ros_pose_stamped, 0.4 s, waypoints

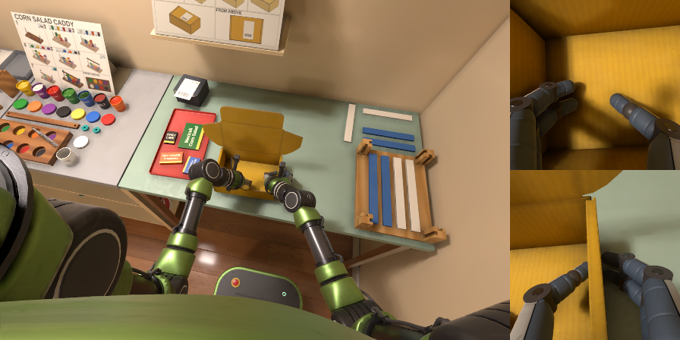R 533 17 32, 72 4 -69, 5 -100 0, 8, tips 0 -10 144, 12 16 146, -12 16 145. L 488 172 21, 46 4 -89, -10 -99 -10, 39, tips 0 26 143, 12 -32 146, -12 -28 145. Base. Camera 92 14 891, 45 10 -89, 21 -98 0
right_pose: {position: {x: 0.5330, y: 0.0167, z: 0.0317}, orientation: {x: -0.920, y: -0.025, z: -0.392, w: 0.011}}
right_gripper: {position: 0.0085}
right_thumb: {thumb_x: 0.0000, thumb_y: -0.0097, thumb_z: 0.1441}
right_index: {index_x: 0.0115, index_y: 0.0161, index_z: 0.1456}
right_middle: {middle_x: -0.0115, middle_y: 0.0156, middle_z: 0.1451}
left_pose: {position: {x: 0.4880, y: 0.1716, z: 0.0209}, orientation: {x: -0.969, y: 0.060, z: -0.236, w: 0.035}}
left_gripper: {position: 0.0392}
left_thumb: {thumb_x: 0.0000, thumb_y: 0.0265, thumb_z: 0.1432}
left_index: {index_x: 0.0115, index_y: -0.0318, index_z: 0.1460}
left_middle: {middle_x: -0.0115, middle_y: -0.0278, middle_z: 0.1449}
base: {forward: 0.0000, left: 0.0000, turn_left: 0.000}

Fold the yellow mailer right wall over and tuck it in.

right_pose: {position: {x: 0.5323, y: 0.0160, z: 0.0204}, orientation: {x: -0.919, y: -0.025, z: -0.393, w: 0.009}}
right_gripper: {position: 0.0106}
right_thumb: {thumb_x: 0.0000, thumb_y: -0.0123, thumb_z: 0.1456}
right_index: {index_x: 0.0115, index_y: 0.0122, index_z: 0.1467}
right_middle: {middle_x: -0.0115, middle_y: 0.0176, middle_z: 0.1463}
left_pose: {position: {x: 0.4848, y: 0.1713, z: 0.0110}, orientation: {x: -0.970, y: 0.061, z: -0.231, w: 0.034}}
left_gripper: {position: 0.0476}
left_thumb: {thumb_x: 0.0000, thumb_y: 0.0334, thumb_z: 0.1450}
left_index: {index_x: 0.0115, index_y: -0.0312, index_z: 0.1459}
left_middle: {middle_x: -0.0115, middle_y: -0.0318, middle_z: 0.1460}
base: {forward: 0.0002, left: 0.0004, turn_left: 0.000}
